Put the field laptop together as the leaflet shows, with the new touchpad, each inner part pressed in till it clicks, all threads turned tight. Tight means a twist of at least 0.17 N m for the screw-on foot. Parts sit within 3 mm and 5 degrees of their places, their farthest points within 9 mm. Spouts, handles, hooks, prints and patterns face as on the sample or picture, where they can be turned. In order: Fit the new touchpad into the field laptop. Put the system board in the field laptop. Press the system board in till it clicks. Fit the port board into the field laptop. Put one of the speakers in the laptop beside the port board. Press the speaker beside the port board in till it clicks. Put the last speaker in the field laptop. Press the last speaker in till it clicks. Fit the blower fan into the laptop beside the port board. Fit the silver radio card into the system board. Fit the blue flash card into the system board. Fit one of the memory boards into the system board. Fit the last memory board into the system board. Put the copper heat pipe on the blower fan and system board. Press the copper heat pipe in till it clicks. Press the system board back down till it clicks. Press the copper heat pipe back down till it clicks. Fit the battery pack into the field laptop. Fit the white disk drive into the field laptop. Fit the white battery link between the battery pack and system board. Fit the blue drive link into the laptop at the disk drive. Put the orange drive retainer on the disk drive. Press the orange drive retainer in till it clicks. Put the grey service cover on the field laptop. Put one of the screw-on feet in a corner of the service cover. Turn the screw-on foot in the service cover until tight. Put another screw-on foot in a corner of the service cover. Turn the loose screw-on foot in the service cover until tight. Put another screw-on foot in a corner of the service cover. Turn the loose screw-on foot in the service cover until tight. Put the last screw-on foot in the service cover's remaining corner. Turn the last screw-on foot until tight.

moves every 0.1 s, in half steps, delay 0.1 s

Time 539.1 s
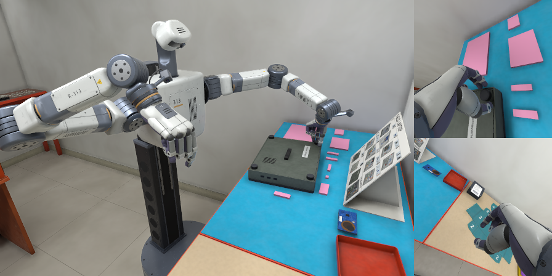C525 R483576381500600500586500449015t515525625i515568625m506543574r490541566l478539560e385557397 L628642533501600500512500401039t512479624i524427626m508423626r490460566l479461559e586573571

Lm498507499
Lt506501501m497509498
Lm497510497
Lt507501501m497512497
L498500495t508501501m497513497
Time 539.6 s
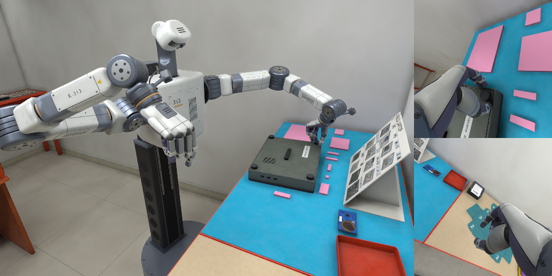C525 R483576382500600500586500449015t515525625i515568625m506543574r490541566l478539560e385557397 L628642533501600500519500402039t511478624i524427626m508421627r490460566l479461559e586573571

L498498495m497514496
Lt509501500m497515495
Lt508502500m497516495
Lt509503500m498517494
L499498492498498501500m498517494
